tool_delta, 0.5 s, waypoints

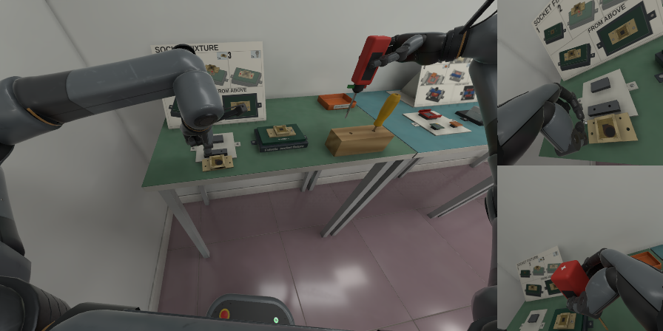R 326 130 510, -90 44 -1, 0 3 100, 36, tips 19 19 124, 26 71 125, 6 71 124, -15 70 121. L -132 330 379, 0 100 0, 56 0 -83, 0, tips 17 -34 108, 24 -53 110, 6 -44 69, -13 -41 61. Base. Camera 402, 0 73 69, 100 0 0

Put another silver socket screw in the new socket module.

R500500499500500500485t504535489i498480494m500489496r500496499 L700510493501501519500t501497499i500503499m500500500r500500500 B500500500
